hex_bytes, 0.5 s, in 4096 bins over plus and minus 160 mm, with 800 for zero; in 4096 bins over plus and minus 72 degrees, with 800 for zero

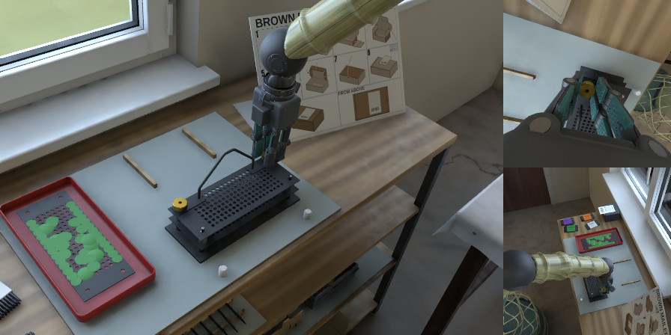R 101 704 849, -1 100 0, 67 0 -75, 24. Base. Camera 798, 6 66 75, 100 -9 0

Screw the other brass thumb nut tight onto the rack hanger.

8018058117FC7FF206AF0800800800
